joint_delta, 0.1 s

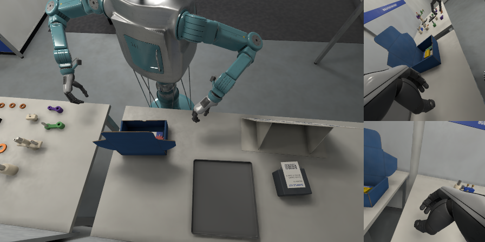R joints 31 75 -48 123 52 -33 60, 431 -236 953, 1 50 -87, 100 5 5, 27, tips 15 26 124, 21 68 125, 4 68 125. L joints -49 43 45 139 72 -62 -28, 261 376 941, 4 6 -100, -83 56 0, 31, tips 15 -24 125, 21 -70 126, 4 -70 125. Torso joints 352. Base. Camera 686 520 1791, -38 -23 -90, -44 90 -5

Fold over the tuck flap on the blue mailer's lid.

R499501501502497501503499t500500500i500500500m500500500 L500500500500500499500499t500500500i500500500m500500500 B507485569
